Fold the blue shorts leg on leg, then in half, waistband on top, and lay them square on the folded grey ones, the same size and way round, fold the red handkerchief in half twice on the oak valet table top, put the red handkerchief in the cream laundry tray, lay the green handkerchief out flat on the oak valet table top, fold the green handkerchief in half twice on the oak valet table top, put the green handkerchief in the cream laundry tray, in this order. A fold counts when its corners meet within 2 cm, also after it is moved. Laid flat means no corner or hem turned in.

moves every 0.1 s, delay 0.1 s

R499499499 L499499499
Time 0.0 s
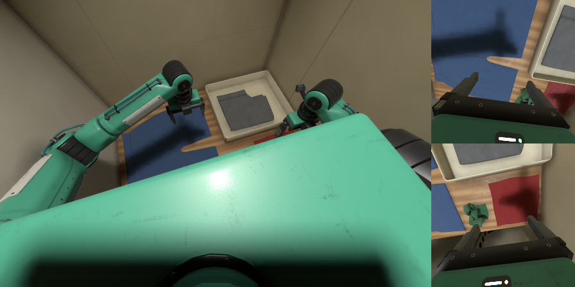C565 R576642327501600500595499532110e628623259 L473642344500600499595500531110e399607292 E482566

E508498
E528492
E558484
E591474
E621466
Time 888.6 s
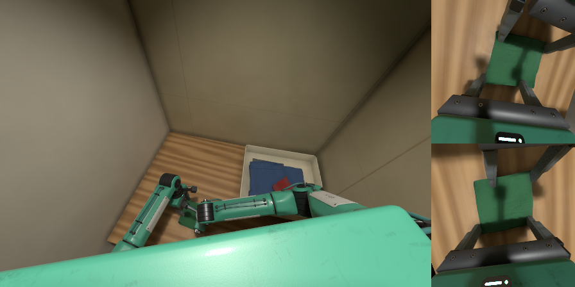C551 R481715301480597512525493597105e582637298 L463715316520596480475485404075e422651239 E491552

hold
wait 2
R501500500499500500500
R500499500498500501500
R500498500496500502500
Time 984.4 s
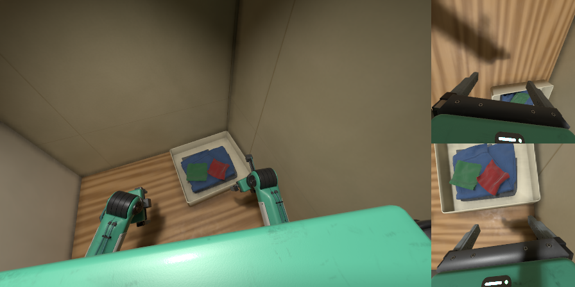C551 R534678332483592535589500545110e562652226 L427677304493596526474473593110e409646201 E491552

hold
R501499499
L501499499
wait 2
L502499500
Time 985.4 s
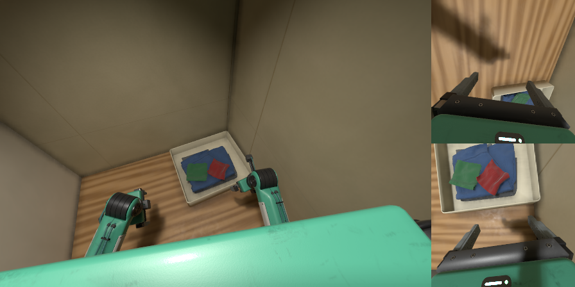C551 R535678332483592535589500545110e562652226 L427678303493596526474473593110e409646202 E491552

hold
hold
hold
hold
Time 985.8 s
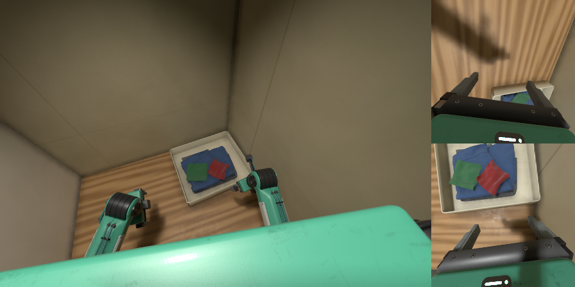C551 R535678332483592535589500545110e562652226 L427678303493596526474473593110e409646202 E491552

hold
hold
hold
hold
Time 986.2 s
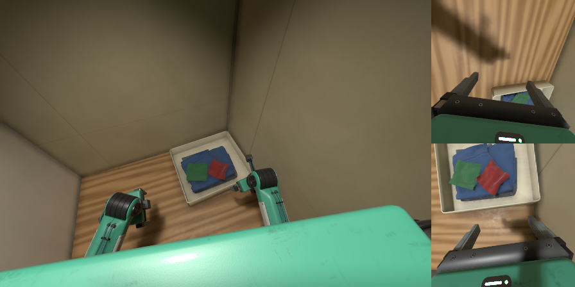C551 R535678332483592535589500545110e562652226 L427678303493596526474473593110e409646202 E491552

done
